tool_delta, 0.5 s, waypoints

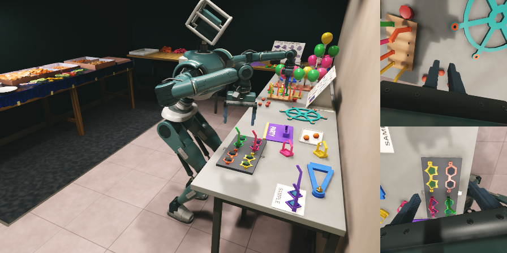R 204 430 977, 0 100 0, -98 0 20, 100. L 665 492 1734, 0 100 0, -34 0 -94, 19. Base. Camera 1349, 0 42 91, 100 -1 0

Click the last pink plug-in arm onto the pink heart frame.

R500500500 L495336521500500505500
